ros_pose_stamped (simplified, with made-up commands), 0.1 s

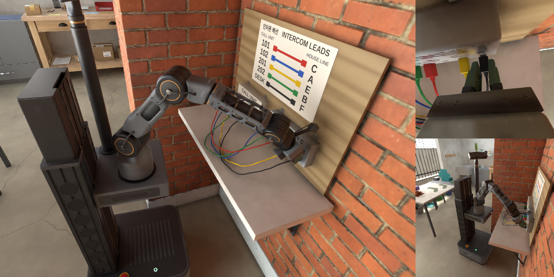R 618 -246 116, 61 8 -79, 12 -99 0, 17. Base. Camera 117 -806 679, 24 77 -59, 96 -26 5
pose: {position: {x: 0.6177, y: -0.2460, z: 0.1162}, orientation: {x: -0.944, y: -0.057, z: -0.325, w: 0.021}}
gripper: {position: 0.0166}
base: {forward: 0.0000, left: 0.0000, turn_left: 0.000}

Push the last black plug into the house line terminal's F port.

pose: {position: {x: 0.6335, y: -0.2432, z: 0.1160}, orientation: {x: -0.941, y: -0.056, z: -0.334, w: 0.021}}
gripper: {position: 0.0000}
base: {forward: -0.0001, left: 0.0000, turn_left: 0.000}
